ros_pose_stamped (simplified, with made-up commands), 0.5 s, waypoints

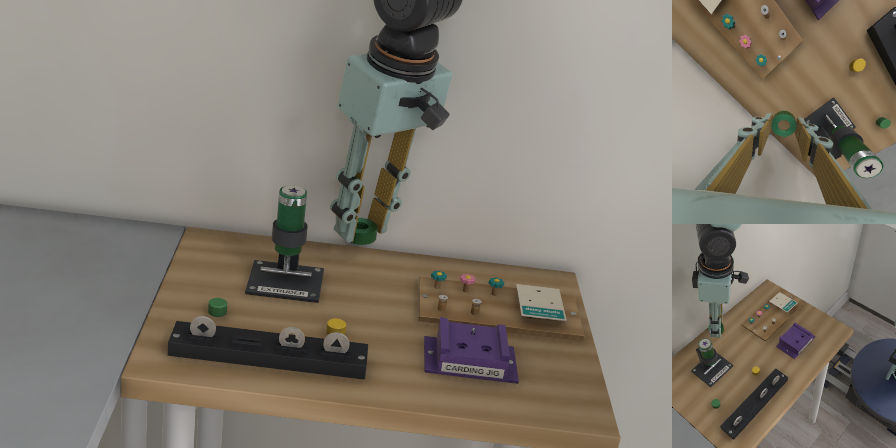R 634 -528 83, 10 -12 -99, 75 66 -1, 47. Camera 642 822 734, 2 -90 -44, -99 -7 10
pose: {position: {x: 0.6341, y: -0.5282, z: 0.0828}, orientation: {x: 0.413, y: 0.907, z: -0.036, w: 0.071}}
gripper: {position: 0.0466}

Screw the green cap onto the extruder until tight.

pose: {position: {x: 0.6506, y: -0.5060, z: 0.1295}, orientation: {x: 0.128, y: 0.989, z: -0.010, w: 0.079}}
gripper: {position: 0.0386}
